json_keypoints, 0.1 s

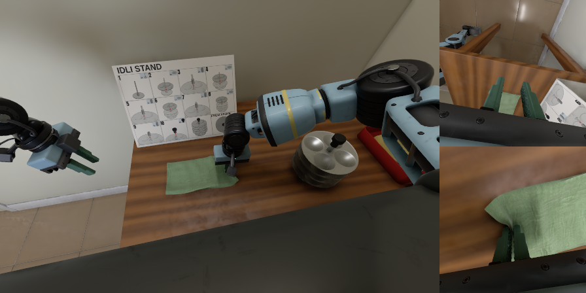R 450 -106 13, 1 6 -100, 5 100 6, 6. L 467 295 143, 0 -26 -97, 100 -4 1, 30. Base. Camera 153 -15 567, 58 -12 -80, -20 -98 0
{"right": {"points": [448.8, -113.4, 132.9, 449.0, -118.8, 12.3, 450.3, -92.8, 13.9]}, "left": {"points": [467.9, 325.9, 259.4, 492.4, 294.3, 143.5, 442.2, 296.3, 143.2]}, "base": [0.0, 0.0, 0.000]}

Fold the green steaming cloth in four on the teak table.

{"right": {"points": [448.8, -111.7, 136.9, 448.7, -118.0, 16.3, 450.1, -91.3, 17.9]}, "left": {"points": [468.3, 326.0, 259.2, 492.8, 294.4, 143.3, 442.6, 296.4, 143.0]}}
